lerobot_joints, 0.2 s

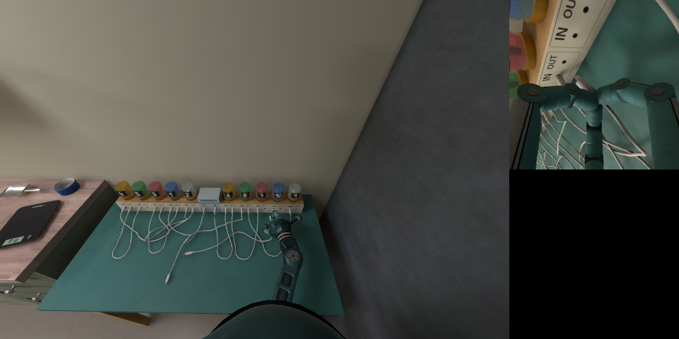R joints 7 -1 91 85 -33 105, 554 77 53, 60 43 -67, -67 -17 -72, 0, tips 0 -4 133, 9 5 138, -9 5 138. Torso joints 720. Base. Head 17 43. Camera 109 24 801, 70 22 -68, 30 -96 0
{"j1.pos": 6.9, "j2.pos": -1.3, "j3.pos": 91.2, "j4.pos": 84.8, "j5.pos": -33.2, "j6.pos": 105.1, "grip.pos": 0, "thumb_x.pos": 0.0, "thumb_y.pos": -3.8, "thumb_z.pos": 133.2, "index_x.pos": 9.2, "index_y.pos": 5.3, "index_z.pos": 137.8, "middle_x.pos": -9.3, "middle_y.pos": 5.4, "middle_z.pos": 137.7, "t1.pos": 720.0, "forward.pos": 0.0, "left.pos": 0.0, "turn_left.pos": 0.0, "pan.pos": 17.2, "tilt.pos": 42.9}

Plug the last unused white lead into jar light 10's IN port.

{"j1.pos": 3.0, "j2.pos": 1.4, "j3.pos": 86.7, "j4.pos": 84.9, "j5.pos": -22.2, "j6.pos": 105.6, "grip.pos": 13, "thumb_x.pos": 0.0, "thumb_y.pos": 11.7, "thumb_z.pos": 119.7, "index_x.pos": -17.9, "index_y.pos": -10.7, "index_z.pos": 106.8, "middle_x.pos": 17.2, "middle_y.pos": -10.1, "middle_z.pos": 107.2, "t1.pos": 720.0, "forward.pos": 0.0, "left.pos": 0.0, "turn_left.pos": 0.0, "pan.pos": 17.1, "tilt.pos": 42.9}
